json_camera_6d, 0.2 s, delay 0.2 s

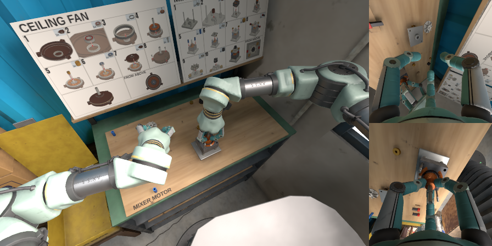R 91 54 661, 1 58 81, 22 79 -57, 16, tips 0 -18 145, 14 8 145, -12 6 145. L -97 37 573, -11 -21 97, -80 -56 -21, 46, tips 0 31 147, 27 -15 146, -27 -15 146. Base. Camera 683, -1 -58 -82
{"right": {"position": [0.091, 0.054, 0.661], "rotation": [0.975, -0.184, 0.123, 0.222, 0.791, -0.571], "gripper": 0.016, "thumb": [0.000, -0.018, 0.145], "index": [0.014, 0.008, 0.145], "middle": [-0.012, 0.006, 0.145]}, "left": {"position": [-0.097, 0.037, 0.573], "rotation": [-0.591, 0.799, 0.110, -0.800, -0.562, -0.211], "gripper": 0.046, "thumb": [0.000, 0.031, 0.147], "index": [0.027, -0.015, 0.146], "middle": [-0.027, -0.015, 0.146]}, "base": [0.000, 0.000, 0.000]}

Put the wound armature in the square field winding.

{"right": {"position": [0.091, 0.057, 0.666], "rotation": [0.975, -0.184, 0.124, 0.222, 0.791, -0.571], "gripper": 0.001, "thumb": [0.000, -0.014, 0.143], "index": [0.009, 0.005, 0.143], "middle": [-0.008, 0.003, 0.143]}, "left": {"position": [-0.097, 0.037, 0.573], "rotation": [-0.591, 0.799, 0.109, -0.799, -0.563, -0.212], "gripper": 0.046, "thumb": [0.000, 0.031, 0.147], "index": [0.027, -0.015, 0.146], "middle": [-0.027, -0.015, 0.146]}, "base": [0.000, 0.000, 0.000]}
